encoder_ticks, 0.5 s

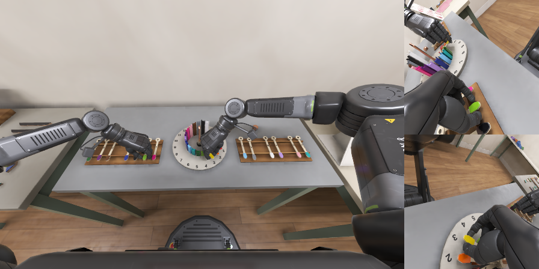R joints 95 30 -112 96 129 -55 -77, 380 -41 892, 0 0 -100, -55 84 0, 2, tips 15 35 124, 16 61 125, 6 44 66, -10 40 60, -20 38 55. L joints 78 68 -93 105 116 -58 -69, 382 249 877, 0 -1 -100, 5 100 -1, 10, tips 15 -29 124, 15 -65 125, 7 -43 74, -9 -40 66, -21 -39 60. Torso joints 304. Base. Head 0 49. Camera 86 1 1390, 63 0 -77, 0 -100 0
3128,2392,779,3142,3518,1426,1178,2,15,35,124,16,61,125,6,44,66,-10,40,60,-20,38,55,2940,2817,986,3237,3373,1391,1263,10,15,-29,124,15,-65,125,7,-43,74,-9,-40,66,-21,-39,60,304,0,0,2048,2046,2601

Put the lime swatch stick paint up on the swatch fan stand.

3128,2390,780,3141,3518,1426,1178,6,14,32,124,16,63,125,6,44,66,-10,40,59,-20,38,55,2940,2817,986,3237,3373,1391,1262,0,16,-36,123,16,-58,126,7,-43,74,-9,-40,65,-21,-39,59,304,0,0,2048,2046,2600
